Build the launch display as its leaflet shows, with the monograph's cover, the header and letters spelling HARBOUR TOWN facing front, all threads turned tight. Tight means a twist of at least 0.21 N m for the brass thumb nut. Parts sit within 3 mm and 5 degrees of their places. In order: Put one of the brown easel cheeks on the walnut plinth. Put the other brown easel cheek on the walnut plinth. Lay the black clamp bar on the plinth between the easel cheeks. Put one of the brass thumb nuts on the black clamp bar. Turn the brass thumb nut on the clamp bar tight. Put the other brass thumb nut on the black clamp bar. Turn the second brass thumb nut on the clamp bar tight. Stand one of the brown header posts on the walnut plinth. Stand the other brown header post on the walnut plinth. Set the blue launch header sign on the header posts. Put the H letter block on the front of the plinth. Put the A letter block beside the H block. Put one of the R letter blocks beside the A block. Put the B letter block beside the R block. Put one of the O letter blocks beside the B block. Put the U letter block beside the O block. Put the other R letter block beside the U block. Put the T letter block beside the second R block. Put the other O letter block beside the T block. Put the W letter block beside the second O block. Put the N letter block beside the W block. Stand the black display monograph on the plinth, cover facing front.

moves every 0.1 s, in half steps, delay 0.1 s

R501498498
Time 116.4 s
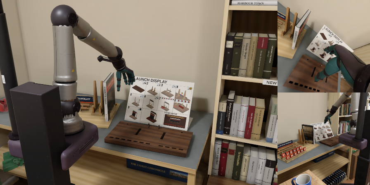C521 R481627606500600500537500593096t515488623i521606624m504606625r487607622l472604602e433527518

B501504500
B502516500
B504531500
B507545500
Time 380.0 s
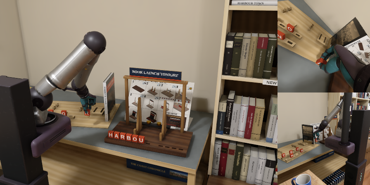C521 R427670618500600501520499598011t515533624i523559625m506559625r490540557l479540552e456554538

R625480438498508499500e457458424
R622472435498508499500r500502499l500501499e443450439
R620462431
R618456430500506500500
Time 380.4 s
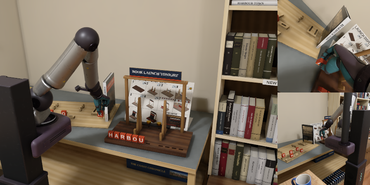C521 R449667608500600500524500597011t515533624i523559625m506559625r490541556l478541551e450547524

R614452428
R612452429500504500500
R612450428500504500500
R611450427500504500500
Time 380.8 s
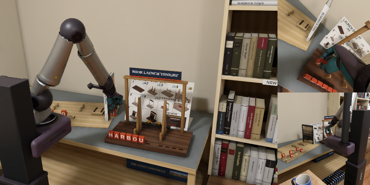C521 R469659596500600500527500596011t515533624i523559625m506559625r490543556l478542551e438539521

R612452425500504500500
R612458425500504500500
R614472424498504499500
R614492424
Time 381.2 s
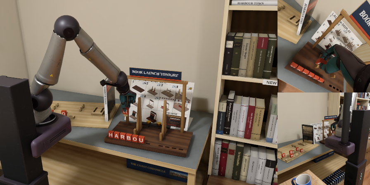C521 R488651584500600501529499596011t515533624i523559625m506559625r490543556l478542551e434536520

R607520429498504499500
R596548435
R579580447500502500500
R559604460500502500500
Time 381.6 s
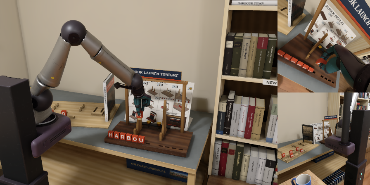C521 R506653572500600500531500595011t515533624i523559625m506559625r490543556l478542551e443542517

R540618473
R521618484
R509604491
R502584496
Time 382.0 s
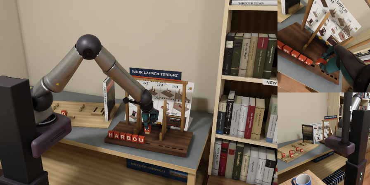C521 R515672567499600500532500595011t515533624i523559625m506559625r490543556l478542551e457555512

R499552497
R498524499
hold
hold
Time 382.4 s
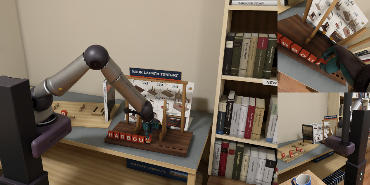C521 R516683566500600500532500595011t515533624i523559625m506559625r490543556l478542551e462563509

hold
hold
R497498501
R495498502
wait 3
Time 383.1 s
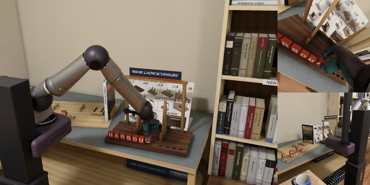C521 R515683567500600500532500595011t515533624i523559625m506559625r490543556l478542551e463563509

hold
R497502501
R496506503502500501500
R496510503
R496512503
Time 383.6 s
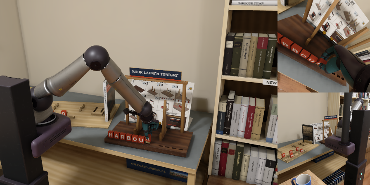C521 R515684567500600500532500595011t515533624i523559625m506559625r490543556l478542551e463564509

R497512501
R498512499
R496514498
R496514498
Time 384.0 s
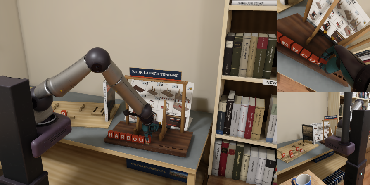C521 R515686567499600501532499595011t515533624i523559625m506559625r490543556l478542551e464566508

R497512501
hold
hold
hold
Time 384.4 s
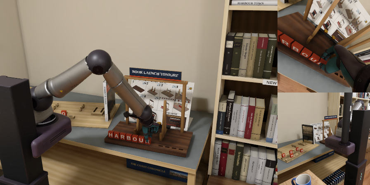C521 R515688567499600501532499595011t515533624i523559625m506559625r490543556l478542551e465568508

R496498498t501515495i499491497m499492496
Rt500507498i500496499m500496499
Rt500499500i500501500m500501500
R498494499t500498500i499503500m500503500
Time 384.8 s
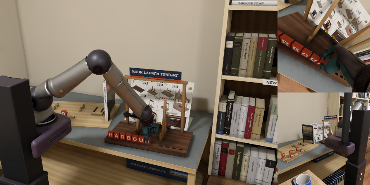C521 R515688567500600501532499595012t515532624i524559625m506559625r490543556l478542551e465568508

R498474499t500496500i500505500m500505500
R495452502t500491500i500511500m500511500r500498502l500499501
R479438512t500492500i500509500m500509500r500498506l501498505
R457438524500498500500t500496500i500506500r500500505l500499504
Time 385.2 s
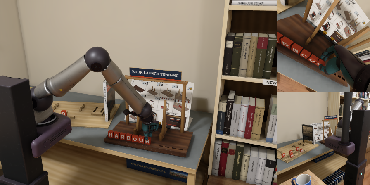C521 R515683567500600501532499595026t515526624i523567625m506567625r490541557l478541551e463565508

R428450543500496500500r500499504l500499503
R403460558r500500502l501498503
R385472569500496500500r500500502l501498503
R379480573500496500500t500500501r500500502
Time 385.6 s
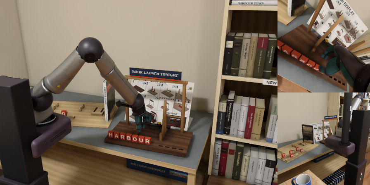C521 R503675575500600501530499595032t515523624i523570625m506571625r490541562l479539556e457556510

R376486574500494500500r500500502l500500502
R375490575r500500502
R373492574500496500500r500500502
R374492573500496500500l500501501
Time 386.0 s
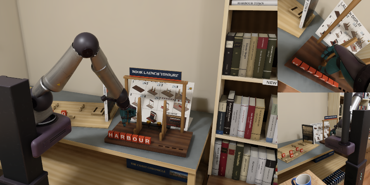C521 R482673587500600501528499596032t515523625i523570625m506571625r490541565l479538559e453552512

R374492573500496500500
R374492573500494500500e514508531
R372494572e521514539
R373494570500496500500e525518550
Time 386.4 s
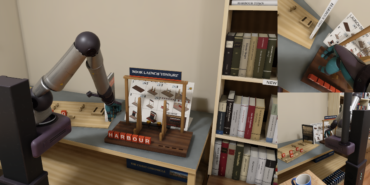C521 R461672600500600500526500597032t515523625i523570625m506571625r490541566l478539560e454551516

R373494570500496500500e525520563
R373494570500496500500e523520577
R373494570500496500500e518520591
R371494569500496500500e512520604
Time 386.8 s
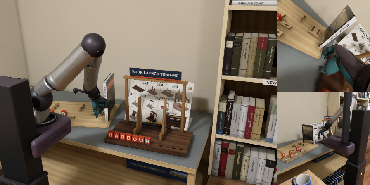C521 R440671612500600500523500597032t515523625i523570625m506571625r490541566l479539560e458555526

R371494569500496500500e504522613
R372494567500496500500e493522621
R372494567500496500500e482522625
R373494566500496500500e471522626
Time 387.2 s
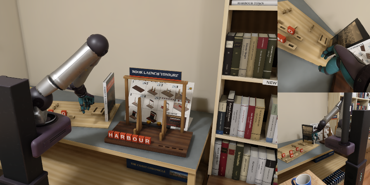C521 R419670624500600500521500598032t515523625i523570625m506571625r490541566l479539560e459558545

R371496565500496500500e460524625
R370496564502496501500e450526622
R368496563502496501500e443528619
R369496561500496500500e435530613
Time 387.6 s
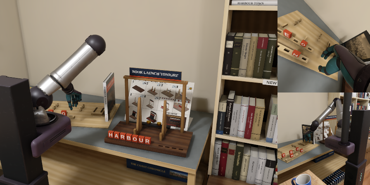C521 R397670635500600500519500598032t515523625i523570625m506571625r490541566l479539560e453562566

R369496559500496500500e428532608
R370498558500496500500e420534601
R369500557e415536594
R368500554500496500500e409538587
